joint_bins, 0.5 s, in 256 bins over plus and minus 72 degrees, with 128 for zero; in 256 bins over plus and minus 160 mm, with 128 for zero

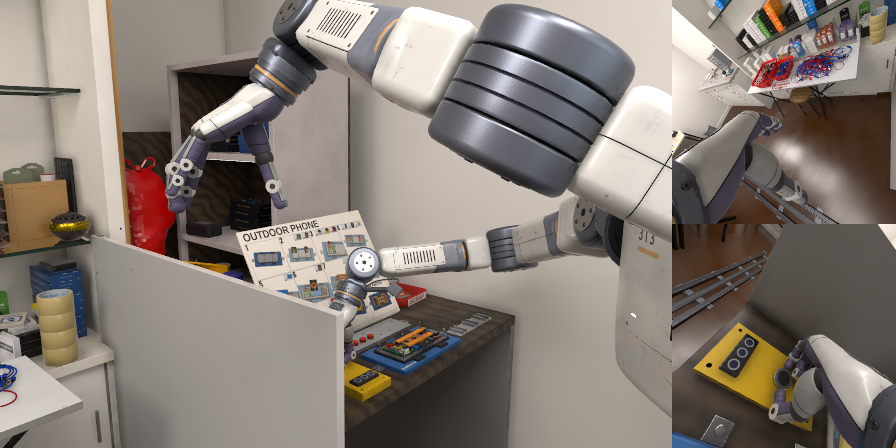R joints 10 69 -16 90 96 -59 -49, 493 -443 827, 0 0 -100, 70 72 0, 20, tips 16 19 106, 18 63 107, 7 44 74, -10 40 66, -21 39 60. L joints 116 -2 -85 60 -102 89 -118, 618 -93 1225, 0 0 -100, -100 0 0, 96, tips 15 12 123, 21 -106 124, 4 -106 125, -13 -107 122, -28 -104 102. Torso joints 673. Base. Camera 498 531 1311, -1 -98 -18, -100 1 -1

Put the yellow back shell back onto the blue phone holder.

128 128 128 128 128 128 128 2 129 137 127 130 122 125 128 128 126 128 128 126 128 128 126 128 128 128 128 128 128 128 255 128 128 128 128 128 128 128 128 128 128 128 128 128 128 128 128 128 128 128
